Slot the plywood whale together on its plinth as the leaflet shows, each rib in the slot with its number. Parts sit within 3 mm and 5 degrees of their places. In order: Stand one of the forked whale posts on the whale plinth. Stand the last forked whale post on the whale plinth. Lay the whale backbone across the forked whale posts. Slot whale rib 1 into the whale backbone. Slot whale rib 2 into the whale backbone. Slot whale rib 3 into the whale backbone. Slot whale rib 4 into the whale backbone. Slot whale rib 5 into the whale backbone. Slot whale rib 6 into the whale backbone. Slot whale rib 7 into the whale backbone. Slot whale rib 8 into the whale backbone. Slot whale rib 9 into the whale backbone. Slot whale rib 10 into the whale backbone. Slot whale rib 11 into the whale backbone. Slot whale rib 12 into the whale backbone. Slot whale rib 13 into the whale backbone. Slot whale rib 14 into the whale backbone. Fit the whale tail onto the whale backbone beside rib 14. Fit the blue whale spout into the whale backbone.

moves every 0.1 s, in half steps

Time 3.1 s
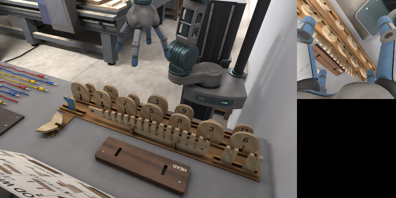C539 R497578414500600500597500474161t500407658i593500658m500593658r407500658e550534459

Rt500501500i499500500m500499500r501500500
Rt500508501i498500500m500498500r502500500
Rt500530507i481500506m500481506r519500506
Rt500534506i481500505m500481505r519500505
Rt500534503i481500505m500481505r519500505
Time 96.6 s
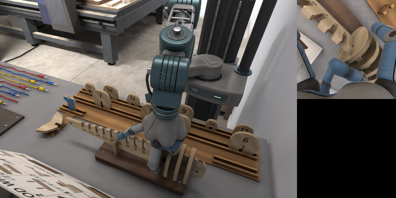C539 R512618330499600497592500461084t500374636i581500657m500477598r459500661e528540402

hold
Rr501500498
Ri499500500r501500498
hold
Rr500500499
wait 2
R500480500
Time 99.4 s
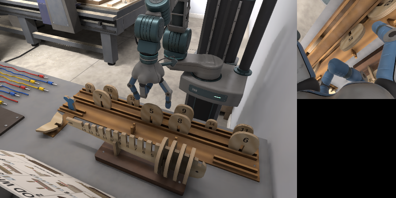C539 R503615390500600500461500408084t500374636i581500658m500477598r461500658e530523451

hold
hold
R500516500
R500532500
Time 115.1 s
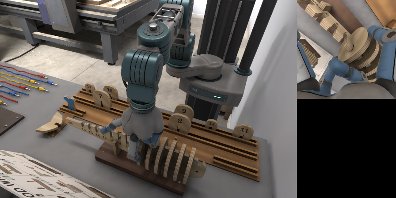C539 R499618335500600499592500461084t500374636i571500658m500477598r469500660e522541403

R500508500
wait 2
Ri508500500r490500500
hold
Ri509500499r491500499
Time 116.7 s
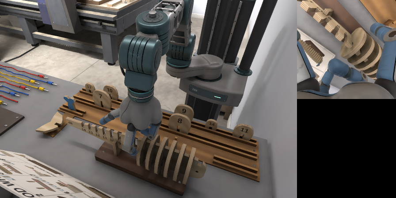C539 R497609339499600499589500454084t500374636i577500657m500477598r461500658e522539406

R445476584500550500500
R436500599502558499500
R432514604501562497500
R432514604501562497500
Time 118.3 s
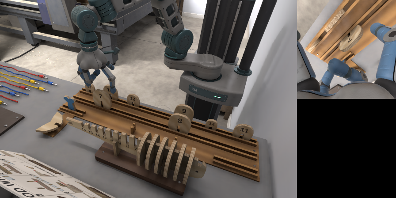C539 R450616412501600500461500408084t500374636i577500657m500477598r462500658e508530450

R500500500501500502500
hold
hold
R499516498
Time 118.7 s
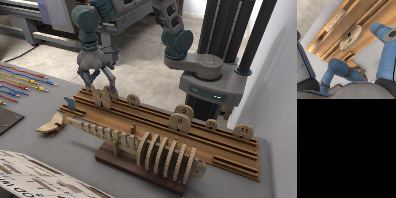C539 R450616412500600500461500408084t500374636i577500657m500477598r462500658e508530450

R497532499
R497542499
R498544501
R501542502
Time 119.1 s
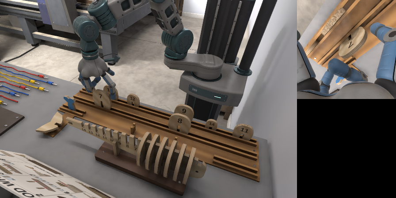C539 R450624412500600500461500408084t500374636i577500657m500477598r462500658e506532448

R500534500
R500520500
hold
hold
hold
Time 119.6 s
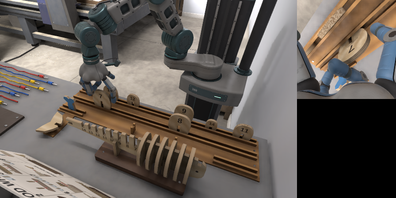C539 R450629412500600500461500408084t500374636i577500657m500477598r462500658e505533447

Ri489500501r509500501
hold
Ri490500500r509500500
Ri493500499r510500499
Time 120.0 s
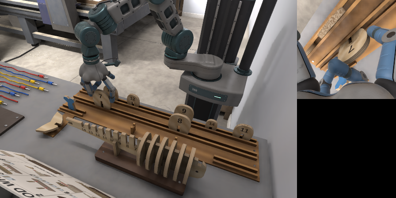C539 R450629412500600500461500408084t500374636i569500658m500477598r468500659e505533447

Ri492500499r512500498
Ri489500500
Ri485500500r511500497
Ri482500500
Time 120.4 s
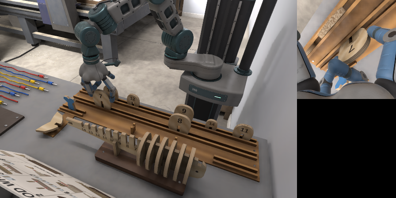C539 R450629412500600500461500408084t500374636i570500657m500477598r470500660e505533447

Ri482500500
Ri482500500
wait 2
R500480500
R500456500
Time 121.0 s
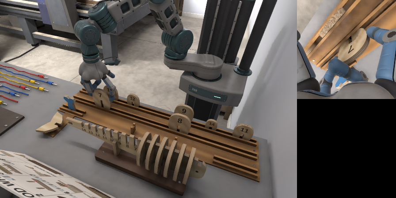C539 R450626412500600500461500408084t500374636i568500657m500477598r468500660e505533448

R503426493500496500500
R511410483500490500500
R526414456500474500500
R542430429500458500500
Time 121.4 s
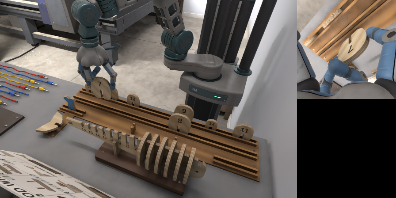C539 R454609406499600500473499404084t500374636i567500657m500477598r468500661e510529448

R554448410502446499500
R558462402502440499500
R559470400500438500500e511508455
R560472398500438500500
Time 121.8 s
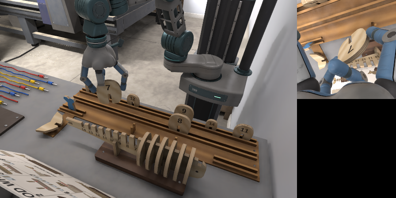C539 R465601385499600500517500401084t500374636i567500657m500477598r468500661e514529439

R561470400499438498500
R560470398499438498500
R560472401500438500500
R560470401500440500500
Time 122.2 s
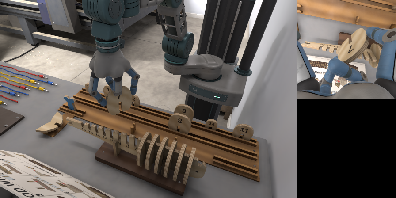C539 R476595367500600500554500416084t500374636i567500657m500477598r468500661e517531426

R559470400500440500500
R557472401500440500500
R555474409500444500500
R550480419500450500500
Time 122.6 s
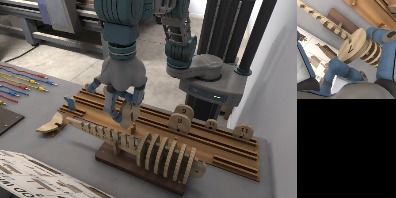C539 R489588344500600501587500450084t500374636i567500657m500477598r468500661e519536410

R535500444498466501500
R518518469498482501500
R502516492
hold
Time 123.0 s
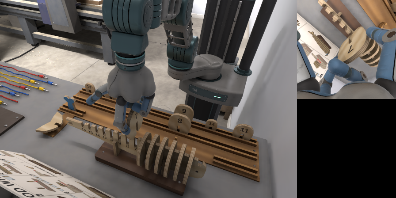C539 R493590338500600500592500461084t500374636i567500657m500477598r468500661e521538403

R503502501
R501500502
R498500501
R498510501497500499500
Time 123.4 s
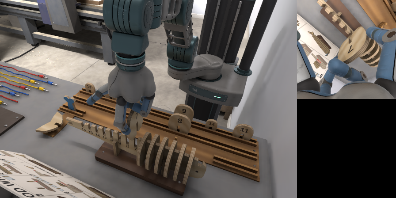C539 R493591338500600500592500461084t500374636i567500657m500477598r468500661e521538403

R501526504496500501500
R500540507496500501500
R501550504e504490514
R501554502
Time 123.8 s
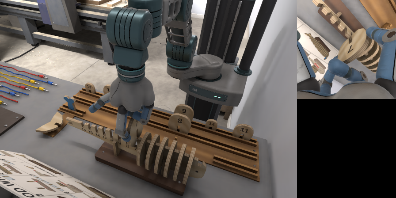C539 R493600339499600498592500461084t500374636i567500657m500477598r468500661e522536406

R502548499
R498540501
R498534501
R501534502
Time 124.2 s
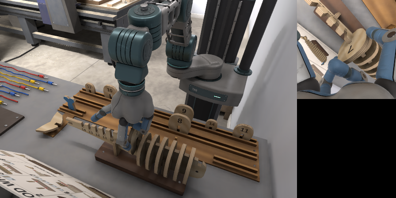C539 R493609339499600498592500461084t500374636i567500657m500477598r468500661e521537406

R501540502
R500542500
R500542500
R500530500
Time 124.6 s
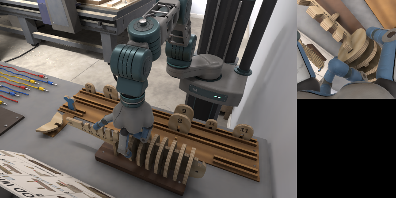C539 R493616339499600498592500461084t500374636i567500657m500477598r467500661e521538406

R500514500
hold
hold
Ri508500500r492500500
Ri510500500r489500500
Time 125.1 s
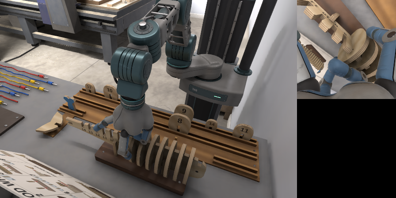C539 R493618339499600497592500461084t500374636i570500658m500477598r465500661e521538406

Ri512500499
Ri505500499r496500499
Ri498500500r502500498
hold
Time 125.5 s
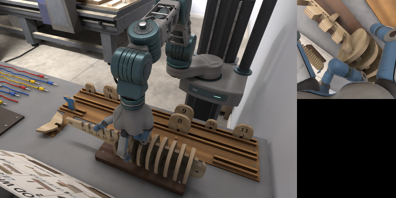C539 R493618339499600497592500461084t500374636i576500657m500477598r459500659e521538406

Ri496500501r503500498
hold
hold
R500478500
R501452502500502500500
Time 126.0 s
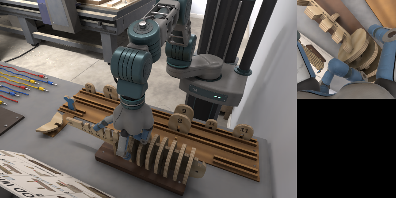C539 R493617339499600498592500461084t500374636i573500658m500477598r462500658e521538406

R509426511500510500500
R520418520500522500500
R536446536500542500500
R547486550501558497500
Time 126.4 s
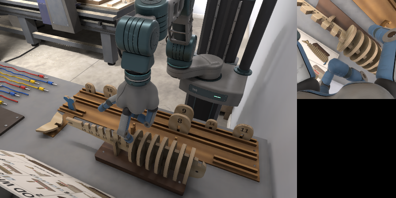C539 R497603343499600497584500446084t500374636i573500658m500477598r462500658e525532412

R551510560502566496500
R554518560502568496500
R555520559502568499500
R555520559502566499500
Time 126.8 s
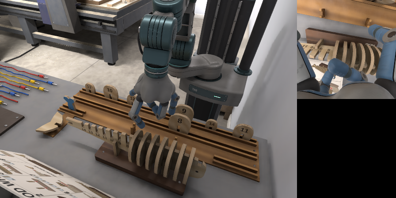C539 R507605354499600498554499416084t500374636i573500658m500477598r462500658e530526424

R553518559502566496500
R551518560502566496500e512490554
R553518559501566497500
R554518560502566499500
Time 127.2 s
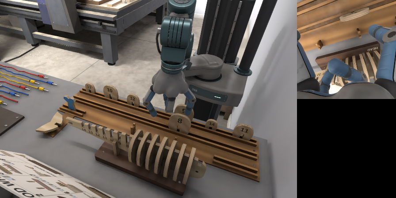C539 R520610367499600499502499400084t500374636i573500658m500477598r462500658e534523436

R551518555503562498500
R545520547502554496500
R529526534501538497500
R516532518502520499500
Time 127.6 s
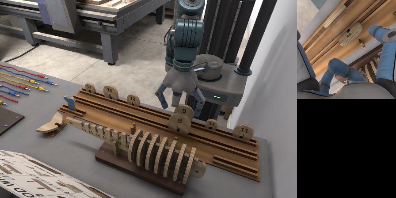C539 R529614377499600499464499407084t500374636i573500658m500477598r462500658e536521444

R507524507502508499500
hold
hold
hold
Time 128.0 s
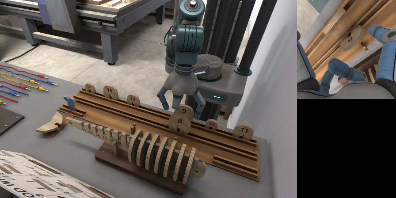C539 R530617378500600500461500408084t500374636i573500658m500477598r462500658e536521443

hold
R502516499
R502532499
R502542499
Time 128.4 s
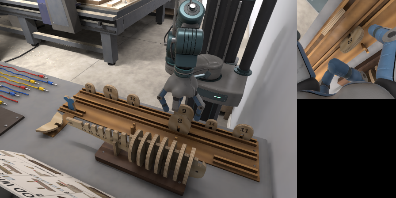C539 R530619378500600500461500408084t500374636i573500658m500477598r462500658e536522442

R500544500
R500540500
R500532500
R500518500
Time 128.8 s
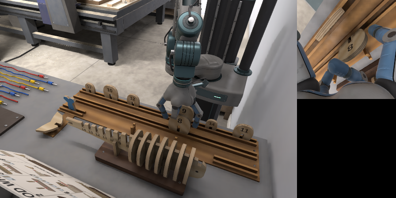C539 R530629378500600500461500408084t500374636i573500658m500477598r462500658e536522437

hold
hold
R500500500
hold
Ri489500500r510500500
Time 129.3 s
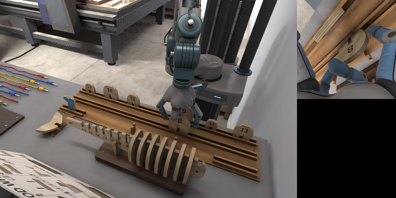C539 R530629378500600500461500408084t500374636i572500658m500477598r462500658e536523436

hold
Ri490500500r510500500
Ri490500499r509500499
Ri488500499r512500498
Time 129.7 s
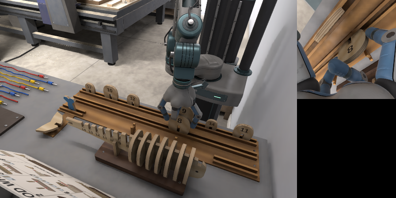C539 R530629378500600500461500408084t500374636i565500658m500477598r468500659e536522437

Ri485500499r514500496
Ri482500499r517500494
hold
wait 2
R500478500
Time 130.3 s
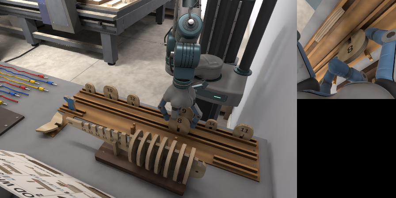C539 R530629378500600500461500408084t500374636i565500657m500477598r469500659e536522436

R500454500
R500424500
R495404496500494500500
R479398483500478500500
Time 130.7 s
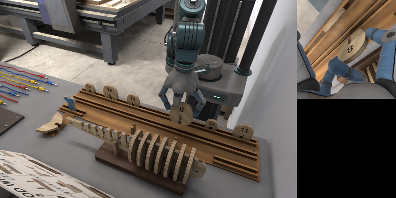C539 R529612377500600499465499407084t500374636i565500657m500477598r469500659e537521444

R461408466502460499500
R448432453502446499500
R441454446501438502500
R438464445501434502500
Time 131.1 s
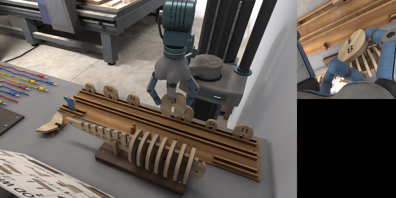C539 R518599368500600500504500400084t500374636i565500657m500477598r469500659e535522439

R435466444500434500500
R435466444498434501500
R435468444498434501500
R438466445498434501500
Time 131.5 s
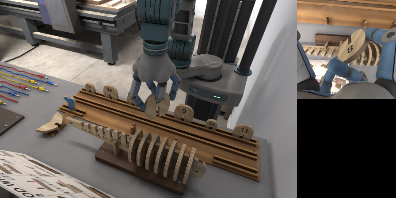C539 R505591357501600500549500413084t500374636i565500657m500477598r469500659e530525426

R437468443498434501500
R437466443499436503500e460542431
R438470445501436502500e461554425
R444490451500442500500e467552431
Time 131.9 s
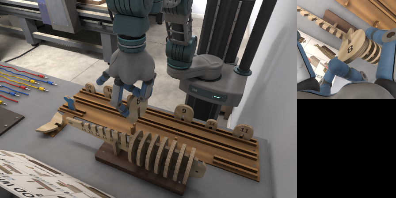C539 R492585346500600501583500445084t500374636i565500657m500477598r469500659e523533411

R455512457498452501500e471544448
R469532475498470501500
R487538492
R497526499
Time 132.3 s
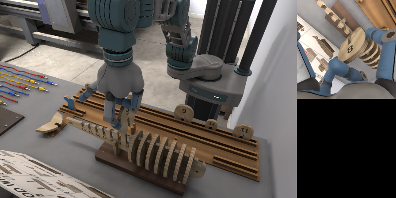C539 R487591342501600500592500461084t500374636i565500657m500477598r469500659e519540404

R500510500
hold
hold
hold
